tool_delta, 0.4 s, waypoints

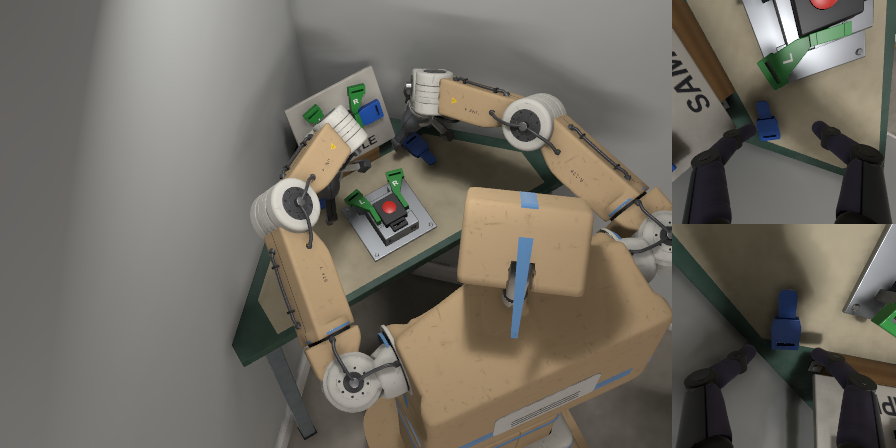R 24 1831 1066, -12 98 14, -76 0 -65, 65, tips 0 -41 146, 0 40 146. L -162 1794 894, -10 99 -3, 23 0 -97, 65, tips 0 41 146, 0 -40 146. Base. Camera 1877, -7 90 42, 100 8 0

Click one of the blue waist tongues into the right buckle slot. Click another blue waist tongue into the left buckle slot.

R500500500500500500501t500499500i500500500 L453464541499498488501t500500500i500500500 B500500500
